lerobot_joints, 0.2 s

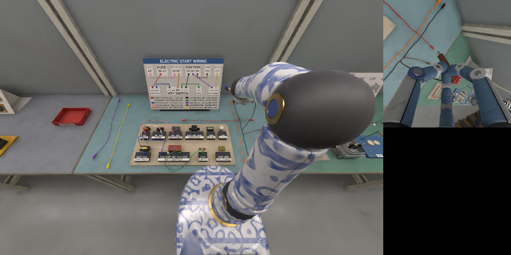R joints -9 5 -14 125 -65 25 118, 533 -141 296, 55 -45 -70, 17 -77 62, 1, tips 0 -8 147, 3 7 143, -9 3 145. Torso joints 576. Base. Head 0 55. Camera 12 151 770, 57 0 -82, 0 -100 0
{"j1.pos": -8.8, "j2.pos": 4.5, "j3.pos": -14.4, "j4.pos": 124.9, "j5.pos": -65.0, "j6.pos": 24.6, "j7.pos": 117.8, "grip.pos": 0, "thumb_x.pos": 0.0, "thumb_y.pos": -8.2, "thumb_z.pos": 147.1, "index_x.pos": 3.0, "index_y.pos": 6.6, "index_z.pos": 143.3, "middle_x.pos": -8.7, "middle_y.pos": 3.3, "middle_z.pos": 145.5, "t1.pos": 576.4, "forward.pos": 0.0, "left.pos": 0.0, "turn_left.pos": 0.0, "pan.pos": 0.0, "tilt.pos": 55.0}

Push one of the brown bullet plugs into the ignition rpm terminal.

{"j1.pos": -12.4, "j2.pos": 6.0, "j3.pos": -10.9, "j4.pos": 128.4, "j5.pos": -65.2, "j6.pos": 25.9, "j7.pos": 116.1, "grip.pos": 1, "thumb_x.pos": 0.0, "thumb_y.pos": -7.2, "thumb_z.pos": 146.6, "index_x.pos": -10.8, "index_y.pos": 0.6, "index_z.pos": 133.6, "middle_x.pos": 6.0, "middle_y.pos": 2.7, "middle_z.pos": 138.1, "t1.pos": 576.4, "forward.pos": 0.0, "left.pos": -0.1, "turn_left.pos": 0.0, "pan.pos": 0.0, "tilt.pos": 55.0}
